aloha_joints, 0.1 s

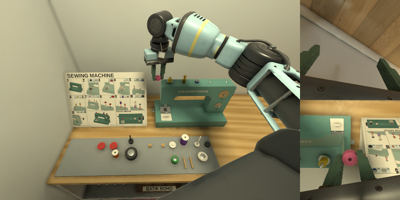R joints 110 33 -79 70 87 -101 44, 597 -249 1069, 0 0 -100, 13 99 0, 27. L joints 3 8 0 32 2 -15 90, 46 355 372, 3 12 -99, -100 1 -3, 110. Torso joints 466. Base. Head -22 43. Camera 151 -31 1390, 68 -27 -68, -38 -93 0
[0.054, 0.131, -0.004, 0.559, 0.029, -0.259, 1.578, 1.00, 1.925, 0.570, -1.386, 1.219, 1.522, -1.763, 0.775, 0.24, 0.466, 0.000, 0.000, 0.000, -0.385, 0.751]

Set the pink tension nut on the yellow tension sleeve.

[0.054, 0.131, -0.004, 0.559, 0.029, -0.259, 1.579, 1.00, 1.961, 0.607, -1.370, 1.173, 1.526, -1.807, 0.573, 0.16, 0.466, 0.000, 0.000, 0.000, -0.385, 0.751]
